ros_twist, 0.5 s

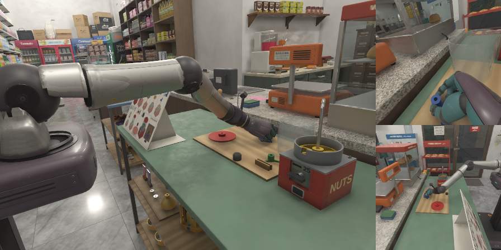R 861 103 34, 73 19 -65, 25 -97 0, 8, tips 15 30 124, 15 63 125, 6 44 72, -10 40 64, -21 39 57. Base. Camera 128 -511 391, 45 84 -31, 87 -50 -7

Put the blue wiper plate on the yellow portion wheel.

twist: {linear: {x: 0.000, y: 0.001, z: 0.084}, angular: {x: 0.00, y: 0.00, z: 0.00}}
gripper: {position: 0.000}
thumb: {thumb_x: -0.001, thumb_y: 0.008, thumb_z: -0.002}
index: {index_x: 0.001, index_y: -0.004, index_z: -0.002}
middle: {middle_x: 0.000, middle_y: 0.001, middle_z: -0.010}
ring: {ring_x: 0.000, ring_y: 0.000, ring_z: -0.010}
little: {little_x: 0.000, little_y: 0.001, little_z: -0.005}
cmd_vel: {linear: {x: 0.000, y: 0.000}, angular: {z: 0.000}}
